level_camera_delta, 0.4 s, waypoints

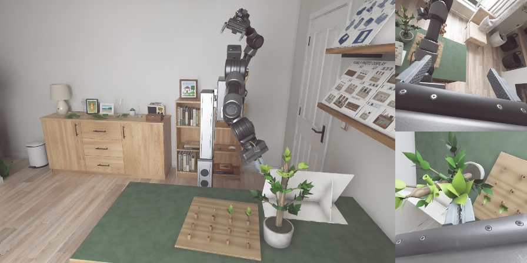R 281 459 948, 48 88 -1, -82 44 -37, 5. L 200 -126 1576, -40 59 -70, -91 -35 22, 110. Base. Camera 1627, 0 29 96, 100 -1 0

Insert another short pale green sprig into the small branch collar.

R571464447509469477495 L500500499500500500500 B500500500
